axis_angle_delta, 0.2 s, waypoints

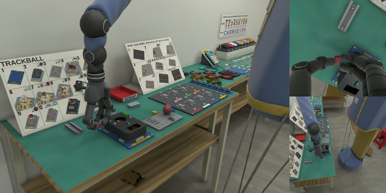R 647 123 52, 1 0 -100, 12 -99 0, 10, tips 0 -17 158, 15 15 160, -15 15 160. Camera 165 733 483, 40 -83 -38, -90 -44 3

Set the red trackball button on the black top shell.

position: -2.7 -3.6 1.0; rotation: -0.01 0.03 -1.00 16.0; gripper: 0.0; thumb: 0.0 0.4 -0.2; index: 0.0 -0.5 -0.2; middle: 0.0 -0.5 -0.2
